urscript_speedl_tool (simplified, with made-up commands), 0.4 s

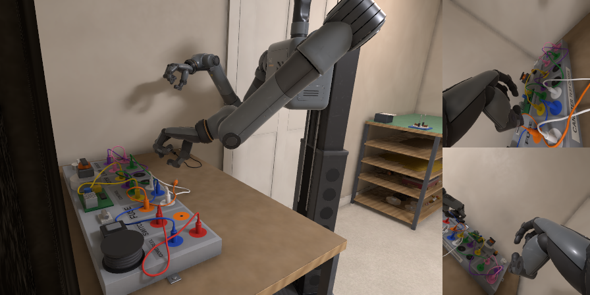R -199 73 1124, -32 83 -45, -52 -55 -65, 9, tips 17 29 108, 26 64 109, 6 44 75, -13 40 67. L -154 252 709, -52 84 -15, 82 44 -36, 9, tips 17 -29 108, 26 -64 109, 6 -44 75, -13 -41 67. Base. Camera 408, 1 28 96, 100 -4 0

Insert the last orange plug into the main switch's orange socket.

right: speedl(in_tool([0.000, 0.000, 0.000, 0.00, 0.00, 0.00]), a=5)
right: rq_move(231)
right: set_thumb([0.000, 0.000, 0.000])
right: set_index([0.000, 0.000, 0.000])
right: set_middle([0.000, 0.000, 0.000])
right: set_ring([0.000, 0.000, 0.000])
left: speedl(in_tool([0.132, -0.036, -0.002, -0.35, 0.40, -0.50]), a=5)
left: rq_move(230)
left: set_thumb([0.000, 0.000, 0.000])
left: set_index([0.000, 0.000, 0.000])
left: set_middle([0.000, 0.000, 0.000])
left: set_ring([0.000, 0.000, 0.000])
set_base([0.000, 0.000, 0.000])
